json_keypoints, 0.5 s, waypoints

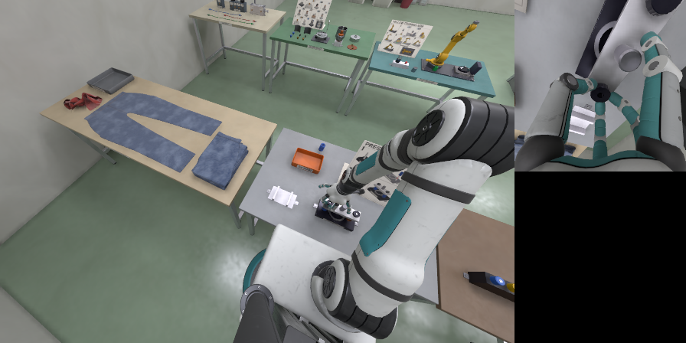R 444 13 966, 0 0 -100, -90 44 0, 27, tips 0 -21 146, 89 -29 145, 13 18 146, -12 17 145, -89 -29 145. Base. Camera 4 216 1790, 46 22 -86, 42 -91 0
{"arm": {"points": [443.7, 13.2, 1086.2, 464.4, 2.5, 966.2, 422.6, 23.2, 966.2], "thumb": [0.0, -21.4, 146.1], "index": [88.9, -29.3, 145.3], "middle": [13.0, 17.6, 146.0], "ring": [-12.3, 16.7, 144.9], "little": [-88.8, -28.6, 144.9]}, "base": [0.0, 0.0, 0.000]}

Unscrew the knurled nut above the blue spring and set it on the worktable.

{"arm": {"points": [443.6, 12.9, 1089.6, 462.2, -4.7, 969.6, 423.7, 29.6, 969.7], "thumb": [0.0, -24.5, 146.6], "index": [90.9, -29.3, 144.3], "middle": [14.1, 19.6, 146.2], "ring": [-14.4, 19.2, 145.3], "little": [-90.8, -29.6, 143.9]}, "base": [0.0, -0.1, 0.000]}
